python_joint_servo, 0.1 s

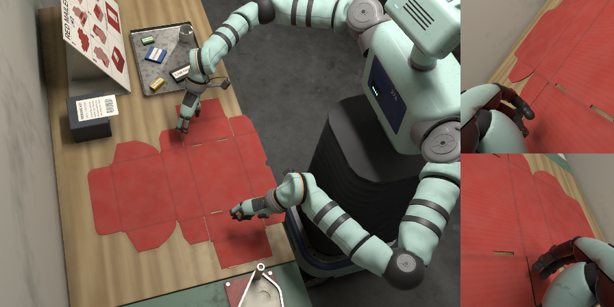R joints 71 53 -56 82 98 -69 16, 610 -172 43, -6 -5 -100, 72 69 -8, 55, tips 13 5 105, 18 73 106, 3 72 105. L joints 68 63 -64 116 64 -78 88, 535 171 44, 6 1 -100, -98 17 -6, 31, tips 13 -9 93, 13 -69 93, 5 -36 63. Torso joints 211. Base. Camera 798 652 1216, -20 -50 -85, -96 28 6
right.servo_j([1.232, 0.920, -0.973, 1.436, 1.706, -1.200, 0.285])
right.gripper.move(0.055)
right.move_thumb(0.013, 0.005, 0.105)
right.move_index(0.018, 0.073, 0.106)
right.move_middle(0.003, 0.072, 0.105)
left.servo_j([1.191, 1.108, -1.126, 2.031, 1.115, -1.368, 1.543])
left.gripper.move(0.031)
left.move_thumb(0.013, -0.009, 0.093)
left.move_index(0.013, -0.069, 0.093)
left.move_middle(0.005, -0.036, 0.063)
torso.move(0.211)
base.move(0.000, 0.000, 0.000)

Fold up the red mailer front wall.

right.servo_j([1.266, 0.793, -0.956, 1.341, 1.779, -1.217, 0.090])
right.gripper.move(0.048)
right.move_thumb(0.013, 0.010, 0.105)
right.move_index(0.018, 0.065, 0.105)
right.move_middle(0.003, 0.066, 0.104)
left.servo_j([1.170, 1.006, -1.152, 2.198, 0.985, -1.631, 1.878])
left.gripper.move(0.025)
left.move_thumb(0.013, -0.011, 0.090)
left.move_index(0.013, -0.068, 0.091)
left.move_middle(0.006, -0.036, 0.063)
